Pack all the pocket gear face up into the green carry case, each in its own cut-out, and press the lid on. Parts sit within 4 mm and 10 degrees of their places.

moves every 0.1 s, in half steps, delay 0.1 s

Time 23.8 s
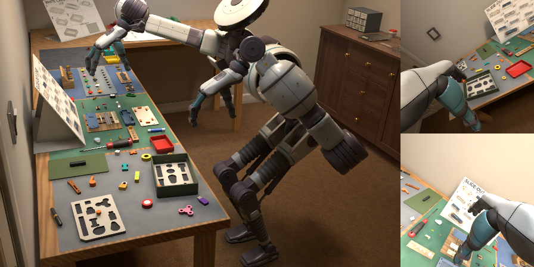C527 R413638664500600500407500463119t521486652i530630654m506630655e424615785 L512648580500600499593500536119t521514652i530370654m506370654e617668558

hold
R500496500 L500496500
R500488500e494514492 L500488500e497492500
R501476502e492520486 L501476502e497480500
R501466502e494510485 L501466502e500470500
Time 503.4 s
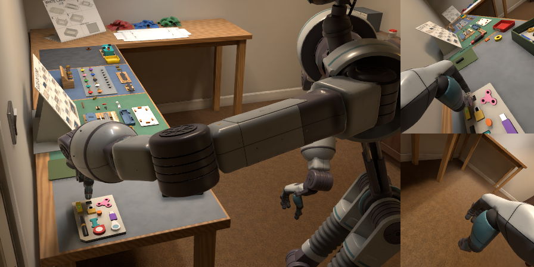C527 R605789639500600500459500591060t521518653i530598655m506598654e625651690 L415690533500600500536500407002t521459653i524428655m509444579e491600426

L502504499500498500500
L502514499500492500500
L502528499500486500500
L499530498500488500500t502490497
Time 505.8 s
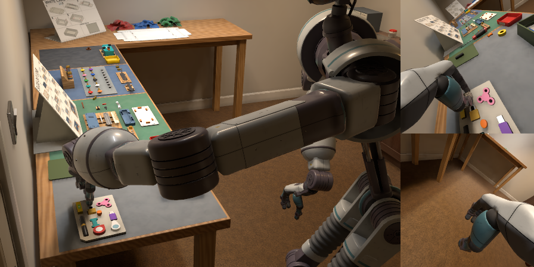C527 R605789639500600500459500591060t521518653i530598655m506598654e625651690 L415697534500600500542500409002t522458653i524427655m509444579e490602427

L500506500
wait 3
L500504500
L500502500t502493498i501507498
Lt500498500i500502500
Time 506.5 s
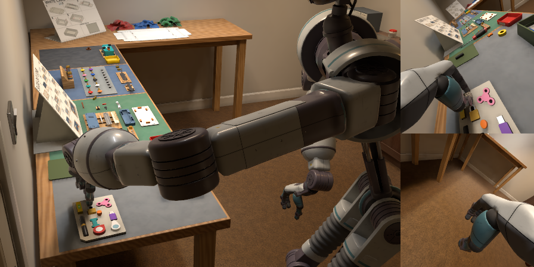C527 R606789639500600500459500591060t521518653i530598655m506598654e625651690 L415697534500600500542500409002t522459653i524427655m509444579e490602427

Lt500501500i500499500
hold
Li500499500
Lt500500499i500498500
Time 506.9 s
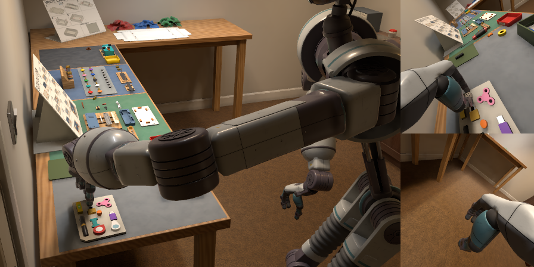C527 R605789639500600500459500591060t521518653i530598655m506598654e625651690 L415697534500600500542500409005t521461653i524427655m509444579e490602427

Lt500502500i499497500
Lt500502500i499496500
hold
Li499496500
Li500499500
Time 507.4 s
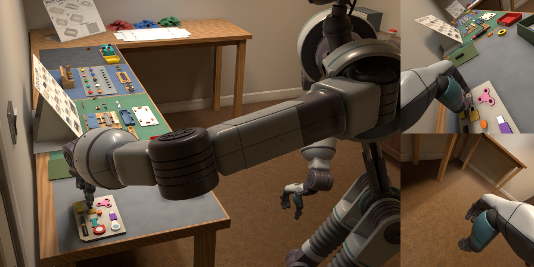C527 R605789639500600500459500591060t521518653i530598655m506598654e625651690 L415697534500600500542500409008t521462653i524423655m509444579e490602427

Li500501500
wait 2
Lt501502500
L500496500
L500480500
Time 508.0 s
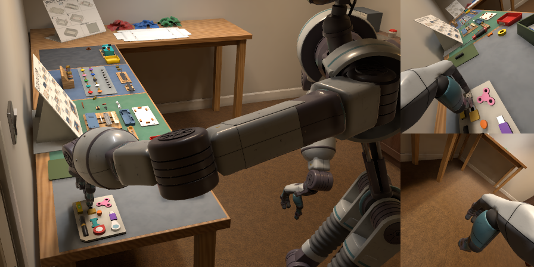C527 R605789639500600500459500591060t521518653i530598655m506598654e625651690 L415697534500600500542500409008t522462652i524423655m509444579e490602427

L501460502e501474494
L506440515502500499500t500499500i500499500m500501506e499464498
L516434535502500496500t499501500i499496500m500501505e495466506
L532456568504502492500t499505501i499492500m500501509e484480526
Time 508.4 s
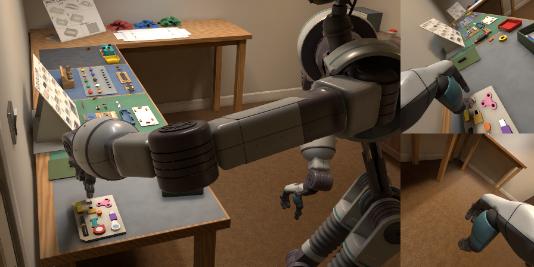C527 R605789639500600500459500591060t521518653i530598655m506598654e625651690 L417686537501600501542500409009t522463653i523422655m509445583e490596427

L546484593505504486500t499509501i499490500m500500506e476496545
L552500608505506486500t500510500i499490500m500499505e471506558
L551500611505506486500t500507500m500500503e472508563
L553502610505506486500m500500503e474510566
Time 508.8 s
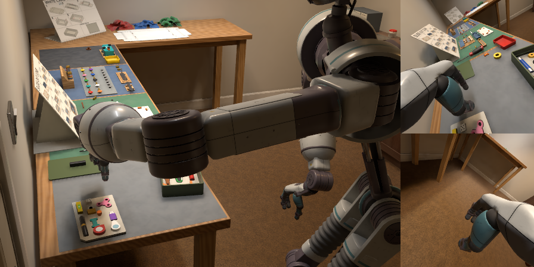C527 R605789639500600500459500591060t521518653i530598655m506598654e625652690 L427684558510599504539500408025t521473653i522410655m509445590e484596438

L553502607507504485500e477514567
L552500608508504487500m499500502e479514570
L552502608506504488500e480516571
L552500608506504488500m500500501e481518576
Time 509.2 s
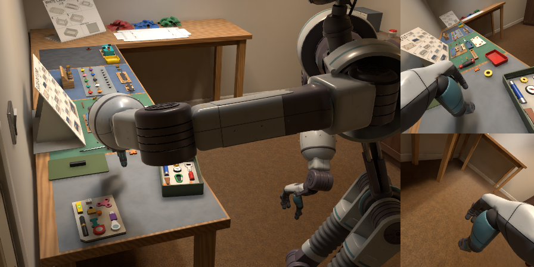C527 R605789639500600500459500591060t521518653i530598655m506598654e625651690 L439683580520598508536500407027t521475653i522409655m508446592e480598452

L551504604505504486500e484522573
L543500593505504489500e488518568
L535504576504504492500e492516558
L526504553504502495500
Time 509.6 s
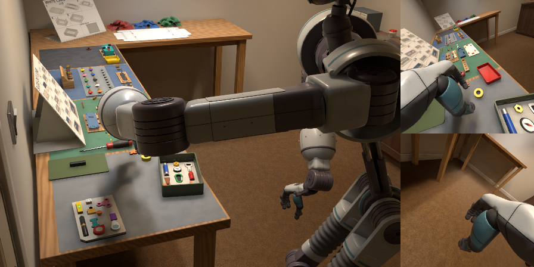C527 R605789639500600500459500591060t521518653i530598655m506598654e625651690 L448684600528596509533499405027t521475653i522409655m509446593e477602467

L516504533
L509504516
L505502506
hold
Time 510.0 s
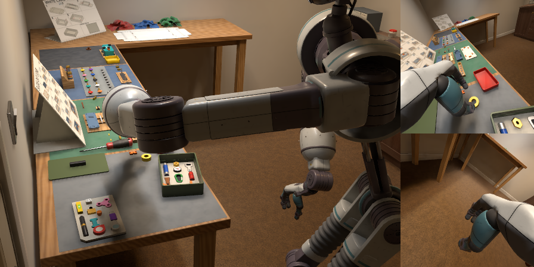C527 R605789639500600500459500591060t521518653i530598655m506598654e625651690 L451685604529595510533500405027t521475653i522409655m509446593e477603470

L501500502
hold
hold
L511520502
L520540503
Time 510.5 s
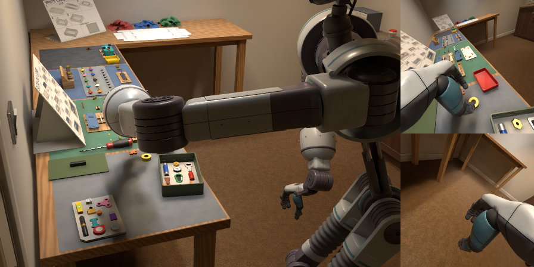C527 R605789639500600500459500591060t521518653i530598655m506598654e625651690 L451685605529595510533500405027t521475653i522409655m509446593e477603471

L517556503e503526508
L504554502e503526510
L500546500
L500532500
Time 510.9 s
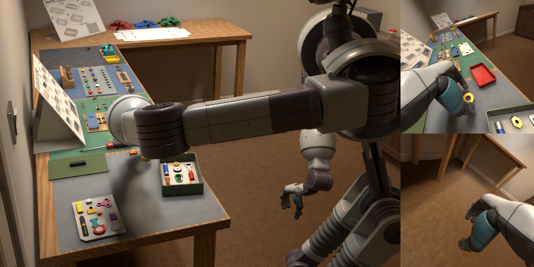C527 R606789639500600500459500591060t521518653i530598655m506598654e625651690 L454697605530595510533500405027t521475653i522409655m509446593e477610472

L499512498
L500506500
L500504500
L500502500
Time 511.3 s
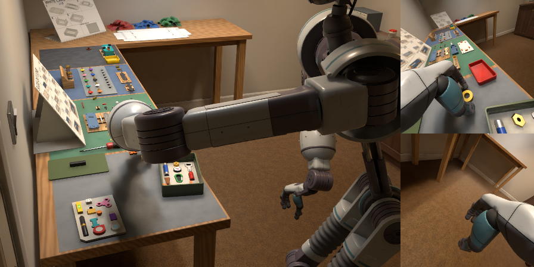C527 R605789639500600500459500591060t521518653i530598655m506598654e625651690 L454699605529595510533500406027t521475653i522409655m509446593e478611473

hold
hold
L500502500
L500504500
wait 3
L500502500
L500500500t500501500
L497500500
hold
L497500500
hold
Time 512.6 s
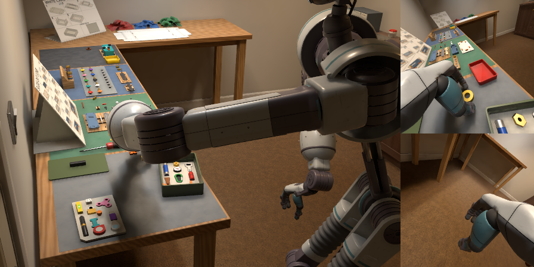C527 R605789639500600500459500591060t521518653i530598655m506598654e625651690 L453699605529595510533500406027t522475653i522409655m509446593e478611473

Lt500496500i500504500
Lt499495500i500505500
Li500505500
Lt500496500i501505500
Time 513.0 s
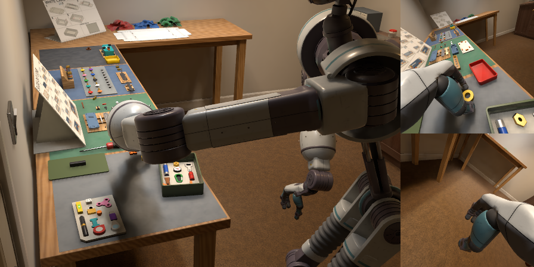C527 R605789639500600500459500591060t521518653i530598655m506598654e625651690 L453699605529595510533500406021t521471653i522414655m509446593e478611473

Lt500496500i501505500
Lt500496500i501505500
Lt500499500i500501500
Lt500497499i500503499m500500499
Lt500493498i500507498m500500496
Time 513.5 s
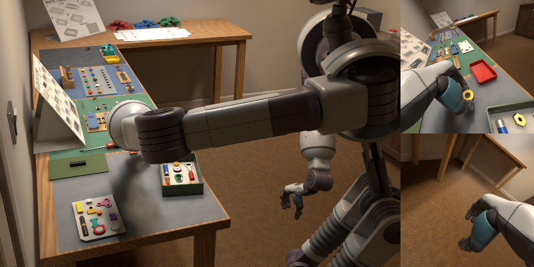C527 R605789639500600500459500591060t521518653i530598655m506598654e625651690 L453699605529595510533500406017t521469654i523417655m509446593e478611473

Lt501490498i501509498
Lm500500496
Lt500494499i501506499m500500496
Lt500497499i501504499m500500496
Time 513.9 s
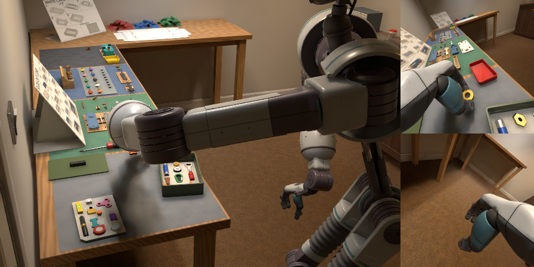C527 R605789639500600500459500591060t521518653i530598655m506598654e625651690 L453699605529595510533500406016t522468653i523418655m509445588e478611473

Lm500500496
Li500504499
hold
hold
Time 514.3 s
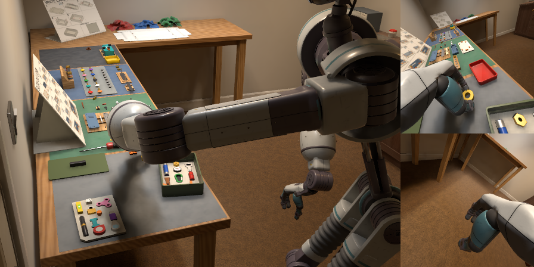C527 R605789639500600500459500591060t521518653i530598655m506598654e625651690 L453699605529595510533500406017t522469653i523418654m509445583e478611473

L500480500
L500458497
L502432489500504500500t500495499e496458481
L504430472500510500500t500496500e498462470
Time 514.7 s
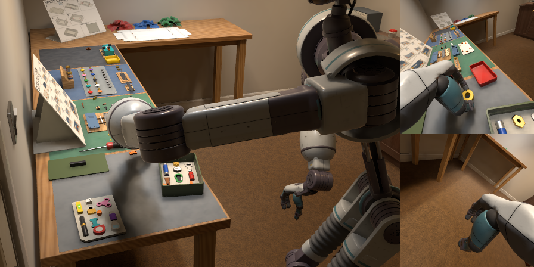C527 R605789639500600500459500591060t521518653i530598655m506598654e625651690 L453693605529595510533500405017t522469653i523418654m509445583e477607470

L508446440500522500500t500495499e505486446
L515478405499534498500t500494499i501505499e514518428
L520494389499542496500t500493499i501506499m500499498e519530424
L527500388499548496500t500493499i501507499m500499497e520530433
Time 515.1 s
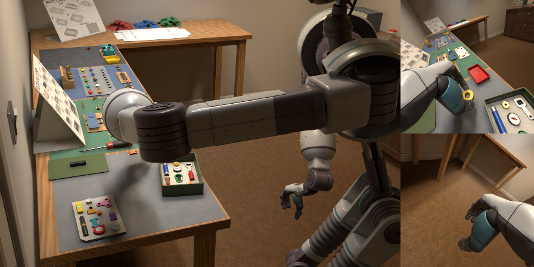C527 R606789639500600500459500591060t521518653i530598655m506598654e625651690 L455684590529595505515500401016t521468653i523418655m509445583e479607457

L538500393498554497500t501492498i501508498e517524445
L548502400499560498500t501491498i501509498m500500498e515516459
L559502415498564497500m500500498e510512476
L566498432498566497500e502506493
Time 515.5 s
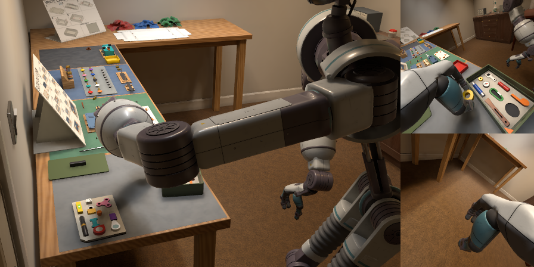C527 R605789639500600500459500591060t521518653i530598655m506598654e625651690 L464684568529596494477501403016t522468653i523418655m509445580e483610447

L574504449498566497500e497504510
L576502462498564497500e494500519
L572500472496558498500e493498525
L566502479496550498500e492502523
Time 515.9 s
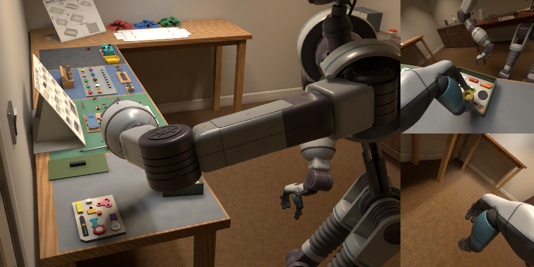C527 R605789639500600500459500591060t521518653i530598655m506598654e625651690 L478684557523596482436500423016t522468653i523418655m509444579e482611448

L551502488498536497500e493500520
L534504495498522497500
L517502500
L507502502t500494499i501506499
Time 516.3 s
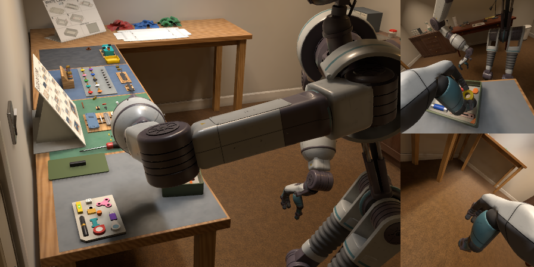C527 R605789639500600500459500591060t521518653i530598655m506598654e625652690 L487684555519595476421500439016t522468653i523418655m509444579e481611451

Lt500497499i501503499m500500501
Lm500500503
Lm500501504
Lt500496500
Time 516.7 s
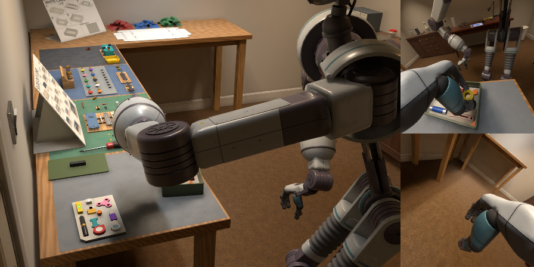C527 R605789639500600500459500591060t521518653i530598655m506598654e625652690 L488684555519595475421500439017t521469653i523418655m509445580e481611451

L498504501
L496520501
L496538501
L497548500
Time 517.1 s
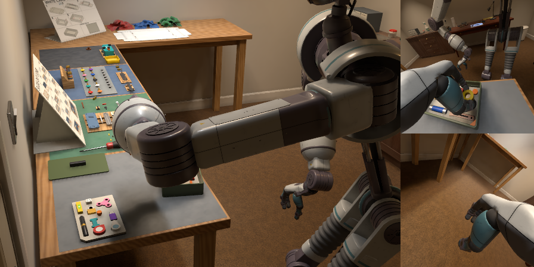C527 R605789639500600500459500591060t521518653i530598655m506598654e625652690 L487687555519595475421500439016t521469653i523418654m509445583e482613452

L497546500
L500534500e502510506
L502522499
L500508500i500504499m500500501
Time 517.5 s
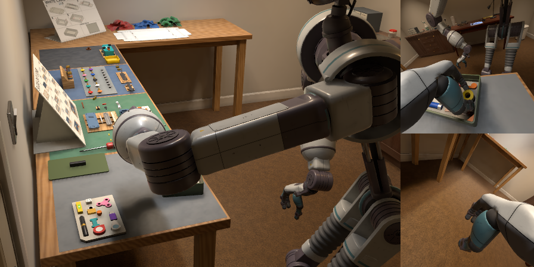C527 R605789639500600500459500591060t521518653i530598655m506598654e625652690 L487695555520595475421500439016t521469653i523418654m509445583e482617453

L500506500
hold
hold
L500502500
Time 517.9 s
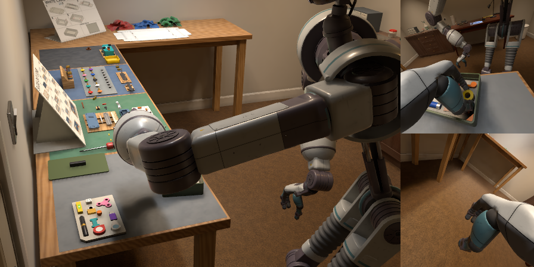C527 R605789639500600500459500591060t521518653i530598655m506598654e625651690 L487696555519595475421500439016t521469653i523418654m509446584e482617453

hold
hold
Lt500495499
Lt500494499i500506499m500500499
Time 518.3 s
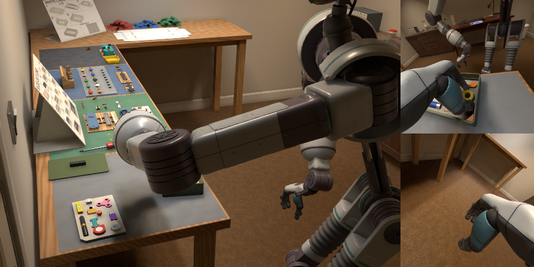C527 R606789639500600500459500591060t521518653i530598655m506598654e625651690 L487696555519595475421500439016t522469653i523418654m509446584e482617453

Lt500493499i501507499m500499497
L500504500t500492498i501508498
Lt500491498i501509498m500499497
hold
L499504498
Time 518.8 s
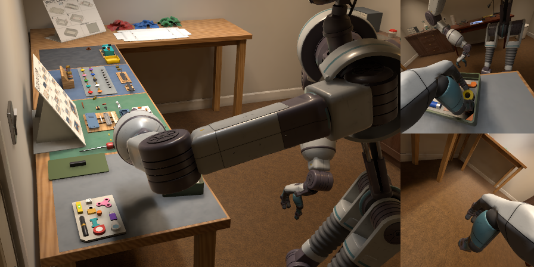C527 R606789639500600500459500591060t521518653i530598655m506598654e625651690 L487696555519595475421500439016t522468653i523418654m509444580e482617453

Lm500500499
hold
hold
L500500500
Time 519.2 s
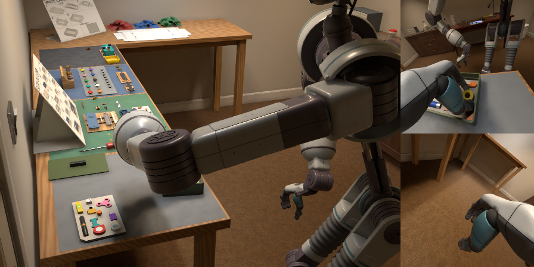C527 R606789639500600500459500591060t521518653i530598655m506598654e625651690 L487696555519595475421500439016t522468653i523418654m509444579e482617453

L500498500
L500498497
Lt500493499i501507499
L500500497t500496499i501504499
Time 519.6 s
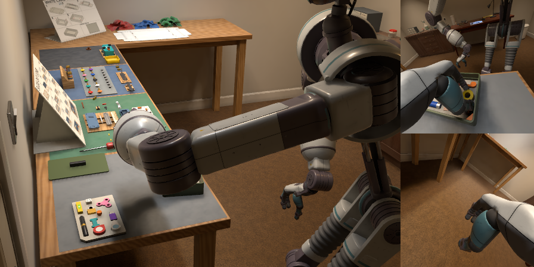C527 R605789639500600500459500591060t521518653i530598655m506598654e625651690 L487696555519595476421500439016t521468653i523418655m509444579e482617453

Lt500497499m500500502
L500502500m500501503
Lm500501504
L500502500i500503500
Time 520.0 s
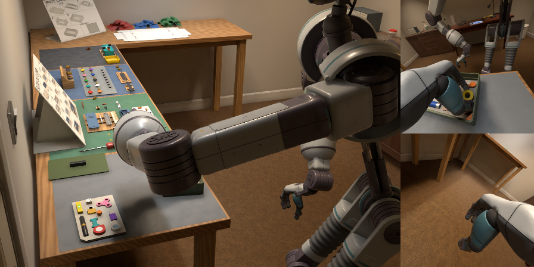C527 R605789639500600500459500591060t521518653i530598655m506598654e625651690 L487696555519595476421500439017t521469653i523418654m509445582e482617453

hold
hold
hold
Lt500497500i500503499
Lt500499500i500501500
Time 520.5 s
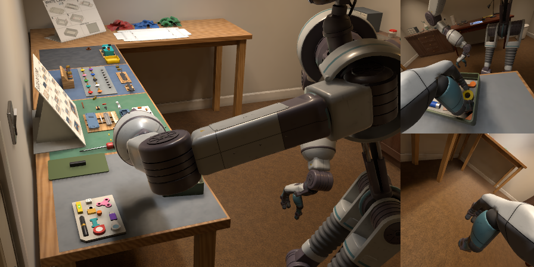C527 R605789639500600500459500591060t521518653i530598655m506598654e625651690 L487696555519595476421500439017t521469653i523418655m509445583e482617453

Lt500501500i500499500
hold
Lt500501500i500499500
L500502500t500501500i500498500
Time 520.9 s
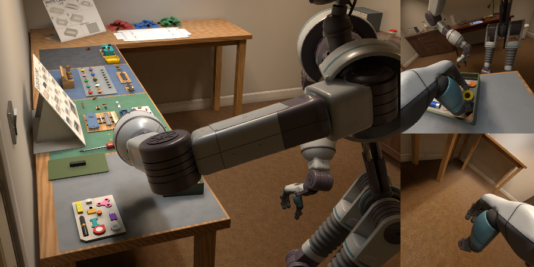C527 R605789639500600500459500591060t521518653i530598655m506598654e625651690 L487696555519595476421500439018t521470653i523417655m509445583e482617453

Lt500503500i499496500
Lt500504500
Lt500504500i499496500
Lt501504500i500497500
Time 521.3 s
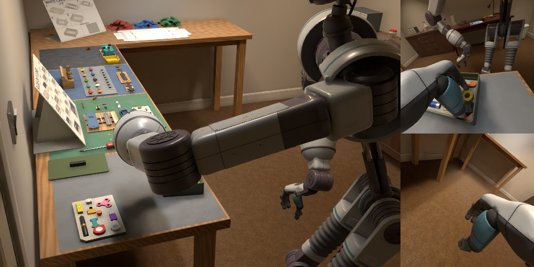C527 R606789639500600500459500591060t521518653i530598655m506598654e625651690 L487696555519595476421500439021t521471653i523415655m509445583e482617453

Li500497500
hold
hold
Lt500501501i499497501m499500510
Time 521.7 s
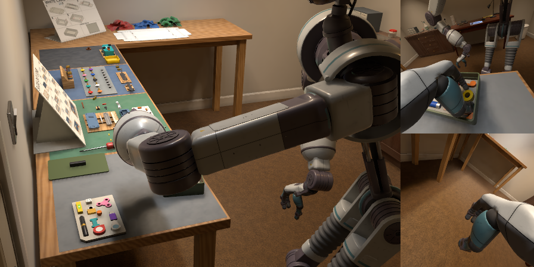C527 R605789639500600500459500591060t521518653i530598655m506598654e625651690 L487696555519595476421500439023t521473652i523414654m509445583e482617453

Lt500500501i499500500
Lt500496500i500504499m500500505
Lt500493499i501507499m500500496
L500500500t499500500i500498500m500500501
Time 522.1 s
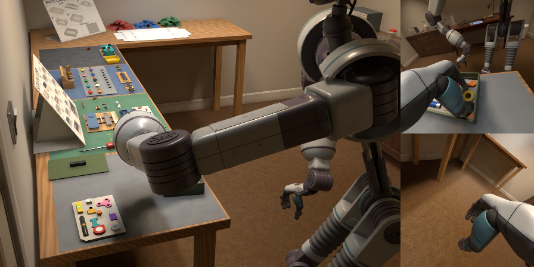C527 R605789639500600500459500591060t521518653i530598655m506598654e625651690 L487696555519595475421500439020t522471653i523415654m509446591e482617453

L500484500t499502501
L500466500t500504501i499494501m500500503
L500450500i499498500m500500501
L501448502e495470494
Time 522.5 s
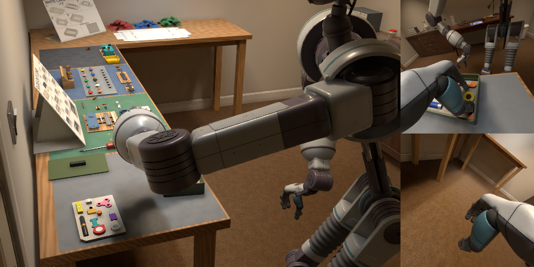C527 R605789639500600500459500591060t521518653i530598655m506598654e625651690 L487692555519595475421500439023t521472654i522412655m508446592e482614452

L501456502i500501500
L498472501
L500488500
L500494500
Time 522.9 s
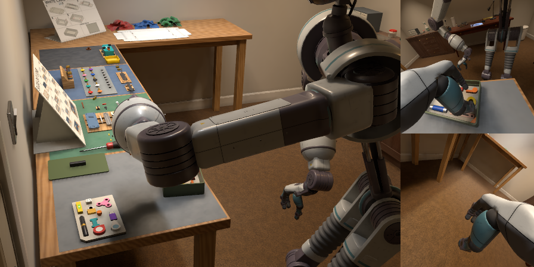C527 R606789639500600500459500591060t521518653i530598655m506598654e625651690 L487684555519595476421500439023t521472654i522412655m508446593e482611451

hold
hold
hold
Lt500501500i500498500
Lt500509502i499488502
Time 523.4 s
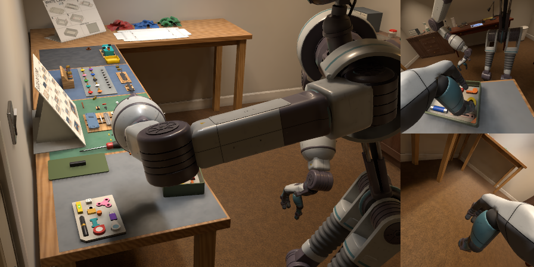C527 R605789639500600500459500591060t521518653i530598655m506598654e625651690 L487684555519595475421500439023t521472654i522412655m508446593e482611451

Lt500520502i499478502
Lt500532500i499468499
Lt500531497i500475497
Lt500521496i500484496
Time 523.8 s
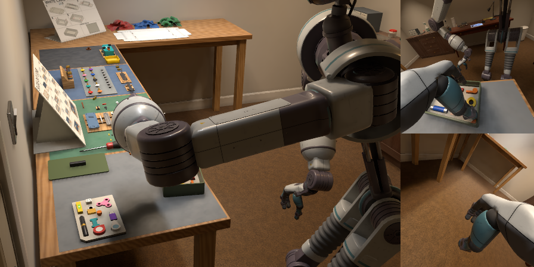C527 R605789639500600500459500591060t521518653i530598655m506598654e625651690 L487684555519595475421500439064t521499655i521382656m508446593e482611451

Lt500510497i500492497
Li500493498
hold
hold
